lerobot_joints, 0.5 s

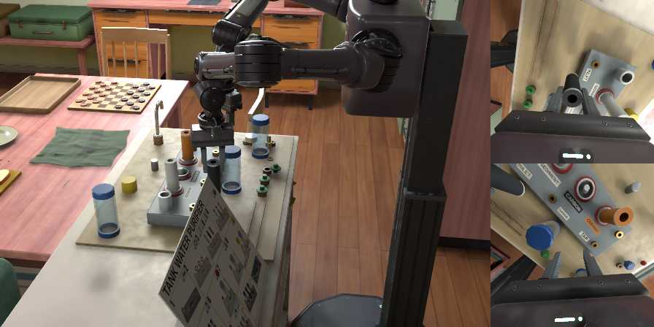R joints 106 13 -114 94 -69 14 118, 474 -24 177, 1 0 -100, 79 -62 1, 42. L joints 104 37 -116 104 -70 7 80, 469 166 152, -1 0 -100, 96 27 -1, 34. Torso joints 838. Base. Camera 179 1505 922, 13 -86 -49, -99 -15 0
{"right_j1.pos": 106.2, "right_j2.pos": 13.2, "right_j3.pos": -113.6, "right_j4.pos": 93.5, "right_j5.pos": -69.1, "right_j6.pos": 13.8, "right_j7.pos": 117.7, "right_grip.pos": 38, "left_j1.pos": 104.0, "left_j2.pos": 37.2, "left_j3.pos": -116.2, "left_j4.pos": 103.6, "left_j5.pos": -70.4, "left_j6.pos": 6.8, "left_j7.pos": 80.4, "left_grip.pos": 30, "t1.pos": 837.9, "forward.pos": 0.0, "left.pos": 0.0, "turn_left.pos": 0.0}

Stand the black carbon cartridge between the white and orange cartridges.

{"right_j1.pos": 97.7, "right_j2.pos": 11.3, "right_j3.pos": -116.0, "right_j4.pos": 108.8, "right_j5.pos": -64.6, "right_j6.pos": -0.9, "right_j7.pos": 126.9, "right_grip.pos": 32, "left_j1.pos": 102.8, "left_j2.pos": 11.6, "left_j3.pos": -115.3, "left_j4.pos": 70.5, "left_j5.pos": -72.4, "left_j6.pos": 19.1, "left_j7.pos": 74.5, "left_grip.pos": 25, "t1.pos": 839.5, "forward.pos": 0.0, "left.pos": 0.0, "turn_left.pos": 0.0}
